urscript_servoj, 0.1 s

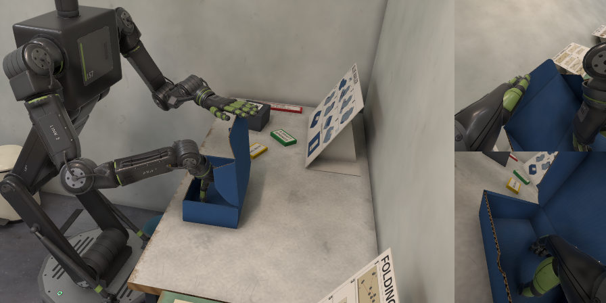R joints 29 16 -31 86 40 -68 -22, 517 -79 797, 2 -1 -100, 65 76 0, 73, tips 15 3 124, 21 91 125, 3 92 125, -12 91 121, -27 92 108. L joints 25 15 -37 113 3 -48 24, 539 -3 991, 60 -29 -75, -66 36 -66, 31, tips 55 -104 74, 27 -145 95, 4 -154 101, -17 -146 95, -41 -125 82. Torso joints 444. Base. Camera 849 -1096 1614, -25 82 -52, 95 31 4
servoj([0.5027, 0.2777, -0.5368, 1.4951, 0.6975, -1.1907, -0.3776]) # right
rq_move(61) # right
set_thumb([0.015, 0.003, 0.124]) # right
set_index([0.021, 0.091, 0.125]) # right
set_middle([0.003, 0.092, 0.125]) # right
set_ring([-0.012, 0.091, 0.121]) # right
set_little([-0.027, 0.092, 0.108]) # right
servoj([0.4369, 0.2646, -0.6464, 1.9711, 0.0451, -0.8309, 0.4103]) # left
rq_move(173) # left
set_thumb([0.055, -0.104, 0.074]) # left
set_index([0.027, -0.145, 0.095]) # left
set_middle([0.004, -0.154, 0.101]) # left
set_ring([-0.017, -0.146, 0.095]) # left
set_little([-0.041, -0.125, 0.082]) # left
set_torso([0.444])
set_base([0.000, 0.000, 0.0000])

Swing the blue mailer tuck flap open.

servoj([0.5094, 0.2695, -0.5470, 1.4666, 0.6991, -1.1997, -0.3824]) # right
rq_move(53) # right
set_middle([0.004, 0.099, 0.127]) # right
set_ring([-0.012, 0.090, 0.121]) # right
set_little([-0.028, 0.093, 0.108]) # right
servoj([0.3732, 0.2603, -0.6519, 1.8928, 0.0190, -0.7281, 0.4238]) # left
rq_move(176) # left
set_thumb([0.056, -0.104, 0.074]) # left
set_index([0.027, -0.143, 0.097]) # left
set_middle([0.004, -0.154, 0.102]) # left
set_ring([-0.018, -0.145, 0.098]) # left
set_little([-0.039, -0.122, 0.086]) # left
set_torso([0.443])
